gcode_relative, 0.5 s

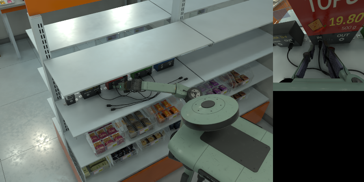R 853 -140 64, 81 -10 -57, -26 -95 -20, 24. Base. Camera -132 809 1251, 48 -57 -67, -76 -65 1

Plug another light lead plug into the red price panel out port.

G91 G1 X-56.8 Y69.3 Z26.0 A-10.1 B0.8 C22.9 S23.9
